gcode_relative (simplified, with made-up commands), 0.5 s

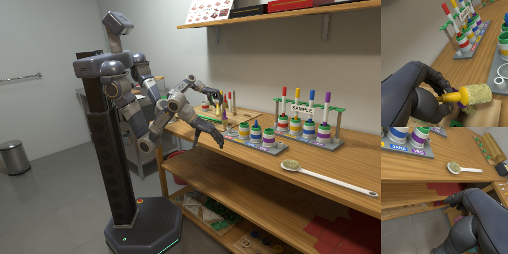R 481 -321 130, 0 0 -100, 100 0 0, 96, tips 15 -12 123, 21 106 124, 4 106 125, -13 107 122, -28 104 102. L 544 217 151, 30 -15 -94, -95 6 -31, 11, tips 14 -33 124, 24 -59 126, 6 -58 125, -10 -41 57, -22 -41 51. Base. Camera 520 -1315 602, -10 93 -36, 99 7 -9

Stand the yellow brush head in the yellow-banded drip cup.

T1 G91 G1 X0.0 Y-0.3 Z-0.1
T2 G91 G1 X34.1 Y-60.3 Z21.8 A18.2 B-2.7 C-5.5 S0.0
T2 M100 (index) -0.1 0.9 0.0
T2 M100 (ring) -0.3 -1.2 -0.6
